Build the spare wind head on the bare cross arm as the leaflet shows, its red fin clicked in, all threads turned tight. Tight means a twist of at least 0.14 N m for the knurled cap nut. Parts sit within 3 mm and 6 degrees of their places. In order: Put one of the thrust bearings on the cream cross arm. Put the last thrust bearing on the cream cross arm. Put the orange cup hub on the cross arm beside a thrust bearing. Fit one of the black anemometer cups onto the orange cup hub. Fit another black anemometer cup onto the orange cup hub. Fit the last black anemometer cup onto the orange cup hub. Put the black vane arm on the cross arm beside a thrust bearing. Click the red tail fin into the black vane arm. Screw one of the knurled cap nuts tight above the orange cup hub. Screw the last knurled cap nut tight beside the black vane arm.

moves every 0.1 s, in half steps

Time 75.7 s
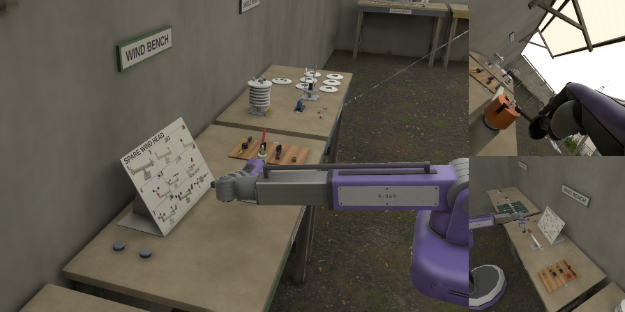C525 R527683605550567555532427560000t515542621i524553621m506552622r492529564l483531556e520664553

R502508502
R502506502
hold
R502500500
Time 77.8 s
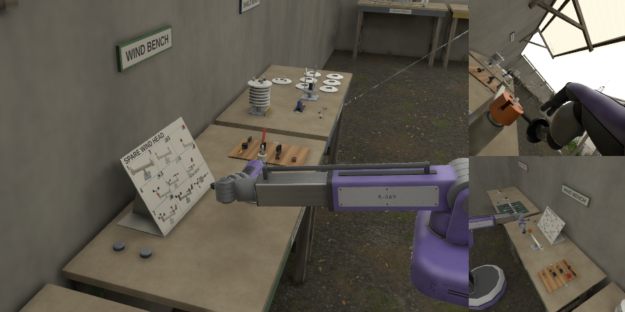C525 R526684605550567555532427561028t515526622i524569624m506569623r492530572l482530564e520665552

R485474483i500502499r500501504l500501505
R485474483r500500502l500501504
R490474490500498500500r500500501
R494474501498492502500l500501502
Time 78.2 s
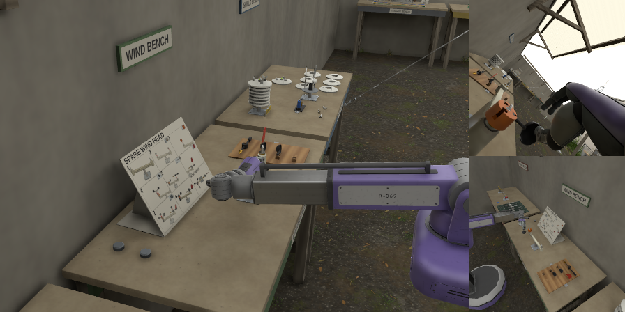C525 R523679602550567555532427561032t515524622i524571623m506571622r492531578l482532570e517661550

R493472515491486506500
R491474525486480512500
R494478531479478516500
R498482534474476518500
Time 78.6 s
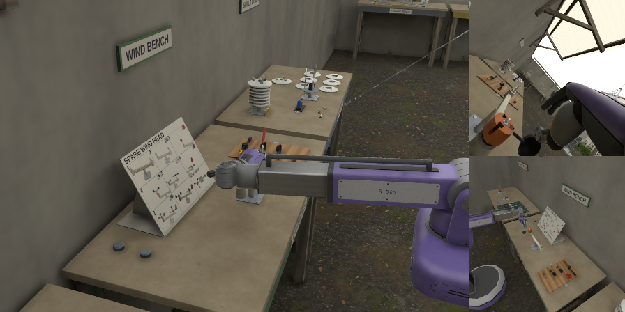C525 R521674606538575554528435571033t515524622i524571623m506571622r492531578l482532570e521652552

R502486535472476517500
R505490538470476517500
R511492541471476515500
R515494541471476515500
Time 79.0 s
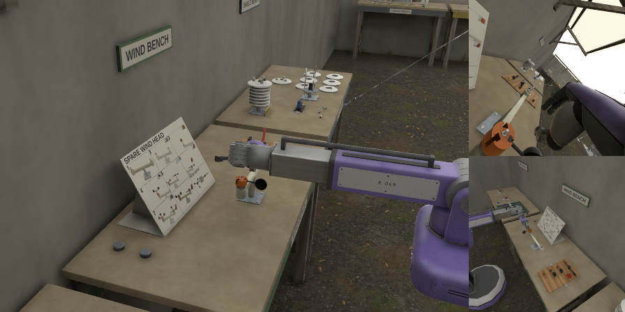C525 R520673613522588542522454586033t515524622i524571623m506571622r492531578l482532570e531641559

R520496544471474513500
R524496547471474511500
R527498550471474511500
R529500552474474509500
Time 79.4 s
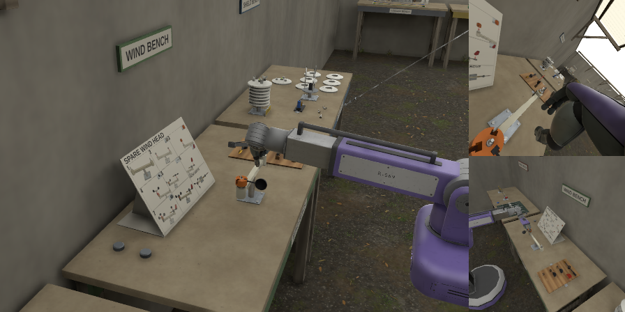C525 R523673620510596528511471595033t515524622i524571623m506571622r492531578l482532570e544633571

R533502553472472509500
R533502551472472507500
R528500546475474505500
R523500541477476504500
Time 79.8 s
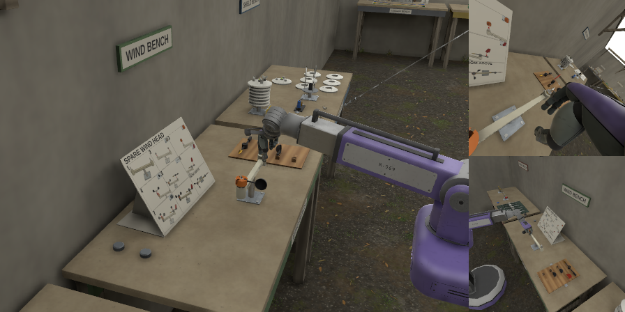C525 R529674631501600508491492599033t515524622i524571623m506571622r492531578l482532570e556628585

R514500531486480501500
R510500520492484500500
R504500509
hold
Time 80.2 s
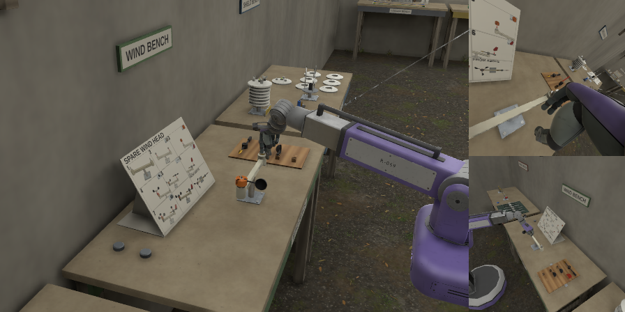C525 R531674635500600500480500598033t515524622i524571623m506571622r492531578l482532570e560627593

R502498500
hold
hold
B500497500
B501487500
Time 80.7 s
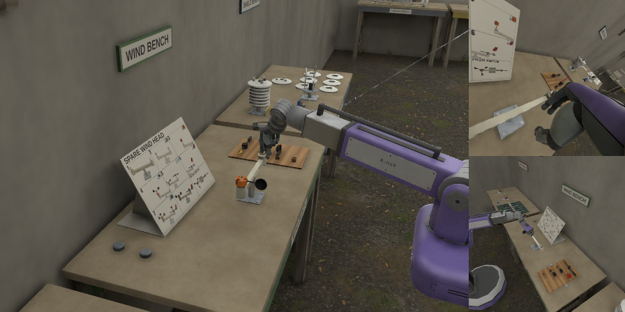C525 R531674636500600500480500598033t515524622i524571623m506571622r492531578l482532570e560627593

B502474500
B502460500
B503450499
B503443499
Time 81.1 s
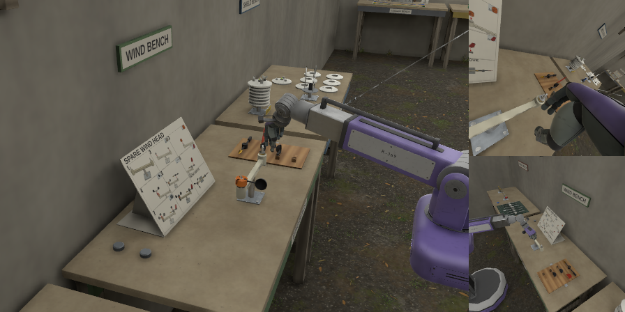C525 R538674654500600500480500598033t515524622i524571623m506571622r492531578l482532570e566627609

B504440500
B504439500
B504442499
B503448499
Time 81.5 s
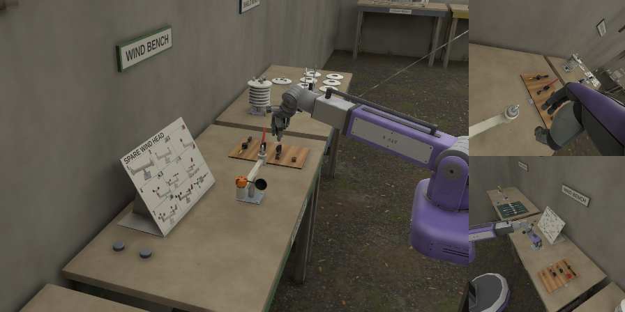C525 R546674679500600500480500598033t515524622i524571623m506571622r492531578l482532570e574627633

B502458500
B502469500
B501482500
hold
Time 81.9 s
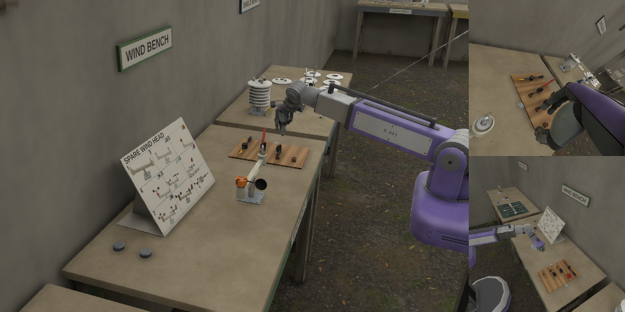C525 R550674690500600500480500598033t515524622i524571623m506571622r492531578l482532570e579627647

hold
hold
hold
hold
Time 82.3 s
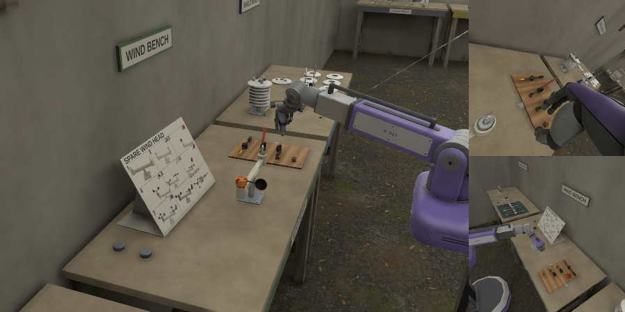C525 R550674689500600500480500598033t515524622i524571623m506571622r492531578l482532570e579627647

hold
hold
R502500502502494500500
R503504507504486501500
R505512515507480503500
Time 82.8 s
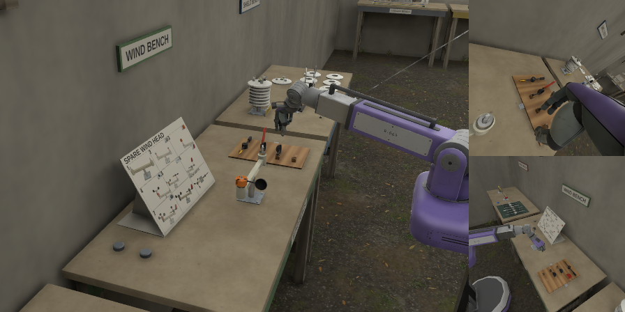C525 R550675690500600502475498597033t515524622i524571623m506571622r492531578l482532570e580627647

R507522526513474505500
R511532539519472508500
R513540547522470510500
R516544554522468512500
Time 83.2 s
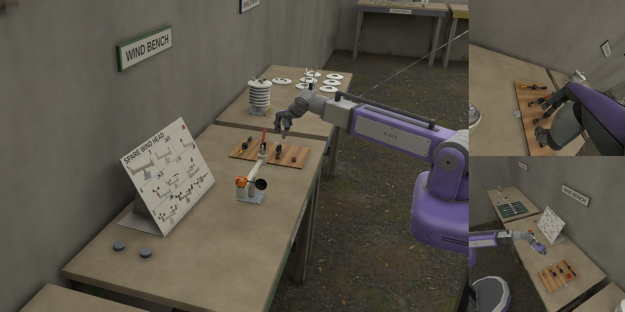C525 R552682698493599514457485589033t515524622i524571623m506571622r492531578l482532570e587635650

R519548559522468514500
R521550563521468516500
R522550565521470516500
R522548565521470518500
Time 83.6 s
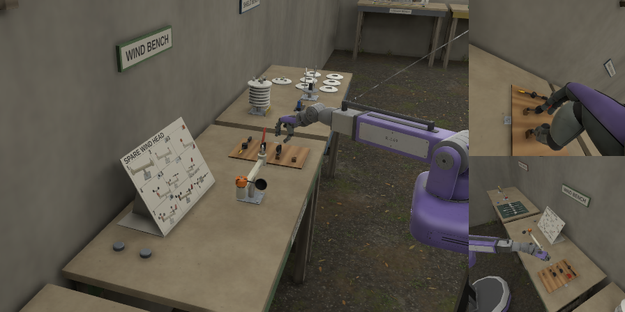C525 R555691711479595524441468574033t515524622i524571623m506571622r492531578l482532570e599649659

R522548565521470520500
R522544565519470520500
R523542563519472520500
R521536559518472522500
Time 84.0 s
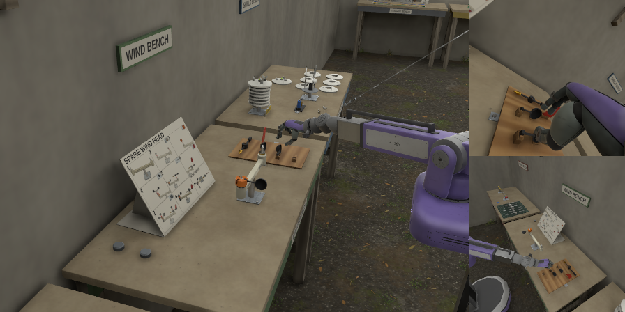C525 R558700723462587530433452556033t515524622i524571623m506571622r492531578l482532570e610663673

R518532556516470523500
R515524552516470523500
R513520547514470523500
R513516541510468520500
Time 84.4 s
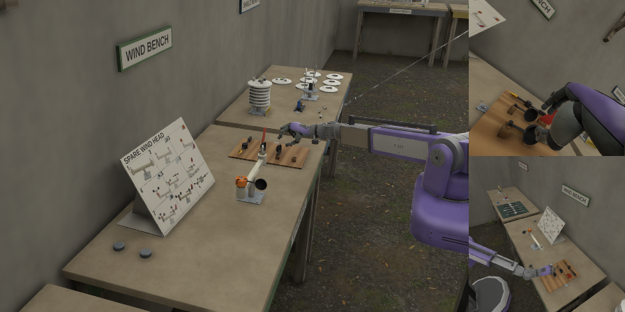C525 R560705733443577528432437537033t515524622i524571623m506571622r492531578l482532570e619676688

R510514534507468516500
R506514523504476509500
R504514511501484504500
R502508502500492500500
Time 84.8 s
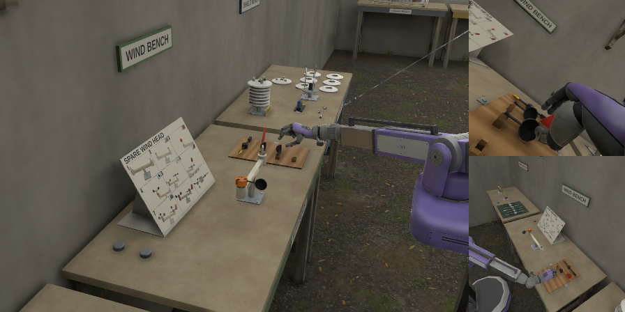C525 R561708737435573521431432524033t515524622i524571623m506571622r492531578l482532570e623683701

hold
hold
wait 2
R498498498
hold
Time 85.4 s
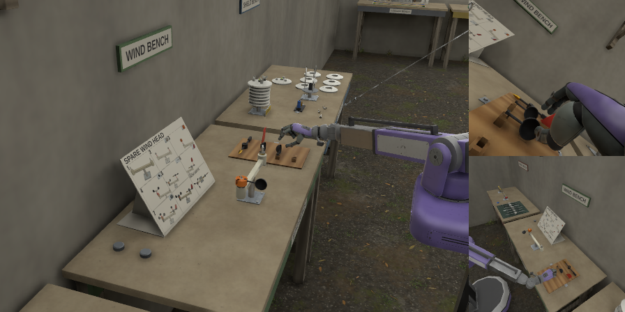C525 R561708737435573520431432524033t515524622i524571623m506571622r492531578l482532570e623683702

R498498498
hold
hold
R494506501t500504500i500499501m501498501
R485516503t500506500i500497501m501496501
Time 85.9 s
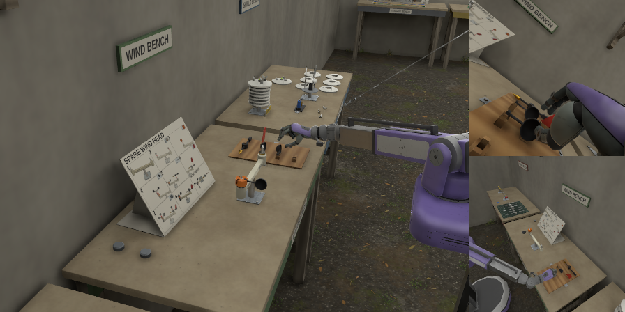C525 R560709737435573520431432524030t515525622i524571623m506570623r492531578l482532570e622683702

R478524506500498500500i500496500m500496500
R476524508t500505500i500493500m500494500
R478520506t500505500i500491499m500494500
R485516503t500505500m500495500
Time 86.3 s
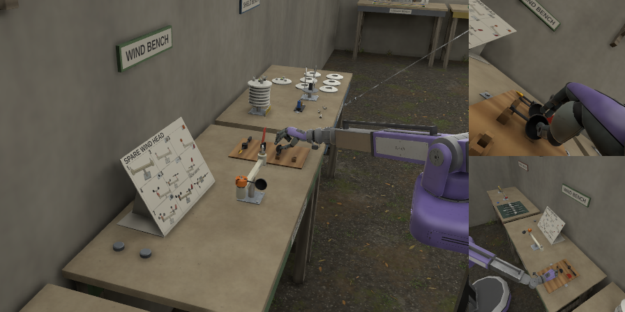C525 R555714739435573520430432524016t515532622i524562623m506564623r492531578l482532570e618688704

R492508500t500505500i500495499m500494500
Rt500505500i500496499m500494500
Rt500504500i500496499m500495500
Rt500505500i500499500m500494500
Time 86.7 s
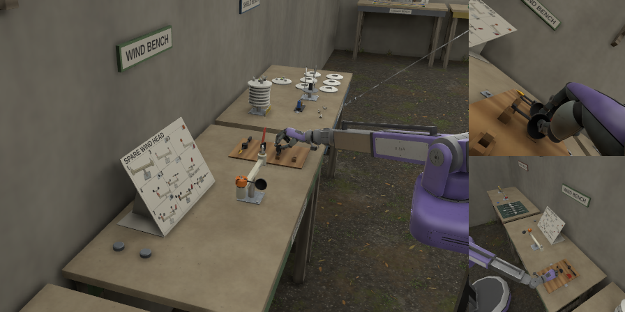C525 R555715739435573520430432524006t515537622i524557622m506557623r492531578l482532570e617689704

Rt500505500i500501501m500494500
Rt500505499i500501500
Rt500500499i500497499m500499499
Ri500496499
Ri500501500
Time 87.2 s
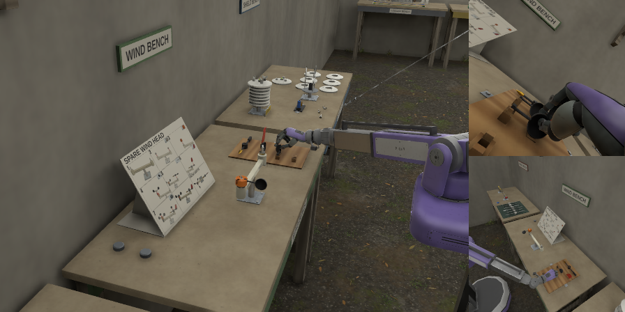C525 R555715739435573520430432524002t515539622i524557621m507554623r492531578l482532570e617689704

Rt500506498i499506501m499496499
Rt501514495i499501500m499492497r500499496l501500498
Rt502519492i499496499m499489495l502499496
Rr500499496
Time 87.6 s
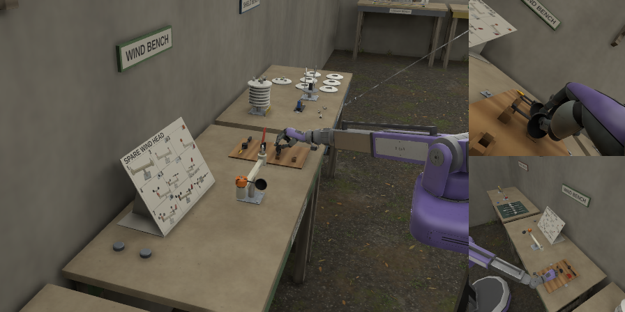C525 R555715739435573520430432524000t516542621i523558622m506554623r492531576l482532568e617689704

Rm499488494r500499496l502499496
Rr500499496l501499496
Rr500499496l501499496
Ri499497499r500499496l501499496
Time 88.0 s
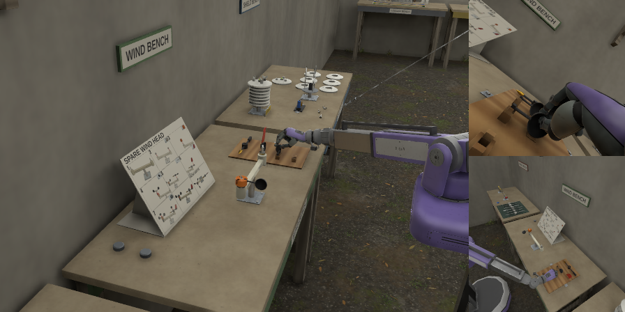C525 R555715739435573520430432524000t516542621i523558622m507553623r492530572l483530563e617689704

R500494498r500499496l501500497
R500486498
R502478498t501515493r500499496l500500498
R502476498
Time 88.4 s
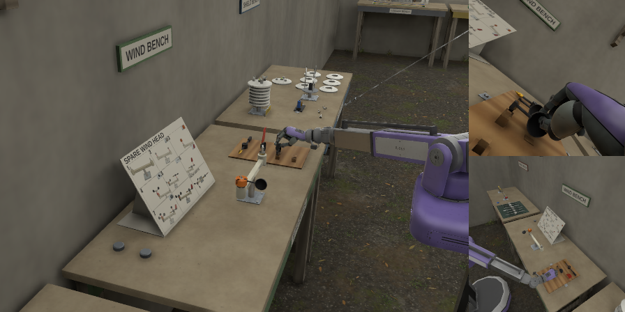C525 R555713739435573520430432524000t516542621i523558622m507553623r492529569l484530560e617687704

R500472498t500511495i500498499m499491495r500499496l500501498
R499466494r500500496
R497454481502496500500
R495444460502494500500t499511496l500501499
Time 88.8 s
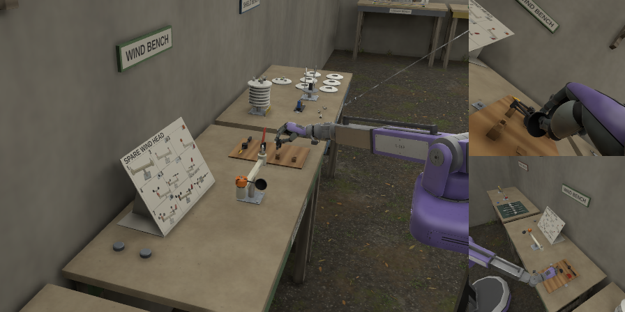C525 R555706738435573520430432523000t516542621i523559621m507553623r492528565l483531557e617681703

R491436439500492500500
R489432419500492500500
R485436406502490502500
R480438399502490502500
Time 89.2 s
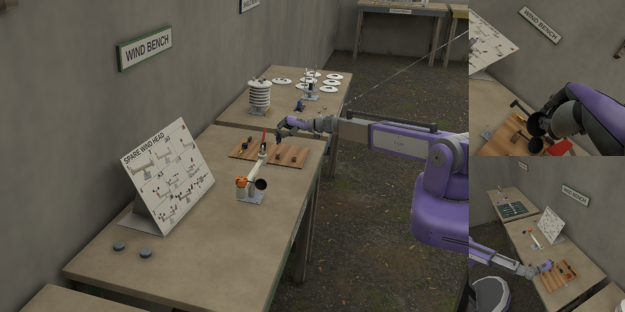C525 R552694723434573517429432518000t516542621i523559621m507553623r492528564l483531556e616670691

R479444396502490502500t499512495i499497500m498490495r499501498l501500501
R475448396502488502500t499514493i499496499m498489494
R475452396500488502500t500516493i499494499m499488494
R471454395500488502500t500516492i499494498m500488494r500500499
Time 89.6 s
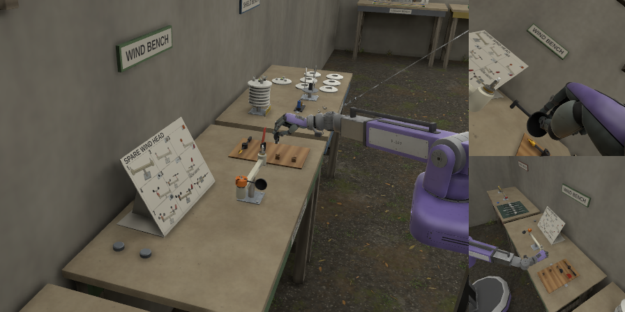C525 R547683702432572512429431513000t516543621i523559622m505552623r492529564l483531556e614662675

R469456394502488502500
R465460396502488502500
R463462395502486502500
R459464395502486502500t499513494i499496499m499490495
